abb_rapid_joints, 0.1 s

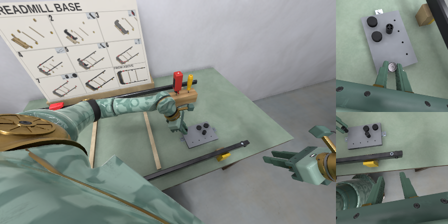R joints 40 53 -32 126 -142 98 -35, 449 -197 153, 28 42 -86, 84 -55 1, 35. L joints 45 46 -56 115 -139 77 -37, 445 124 51, 18 -48 -86, -94 -35 0, 17. Torso joints 300. Base. Head 32 50. Camera 146 41 551, 54 34 -77, 53 -85 0
T_ROB_R: MoveAbsJ [39.6,52.5,-31.9,126.0,-141.6,97.8,-35.0], vmax, fine, tool0;
T_ROB_R: g_MoveTo 35.2;
T_ROB_L: MoveAbsJ [45.1,46.1,-56.4,114.7,-139.2,77.3,-36.9], vmax, fine, tool0;
T_ROB_L: g_MoveTo 17.5;
Set_torso [300.4];
Set_base [0.0,0.0,0.0];
Set_head [32.1,50.0];

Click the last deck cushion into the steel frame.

T_ROB_R: MoveAbsJ [47.9,43.9,-40.6,119.6,-142.1,99.8,-41.6], vmax, fine, tool0;
T_ROB_L: MoveAbsJ [45.0,46.1,-56.4,114.6,-139.1,77.2,-36.9], vmax, fine, tool0;
T_ROB_L: g_MoveTo 0.2;
Set_head [32.0,50.0];
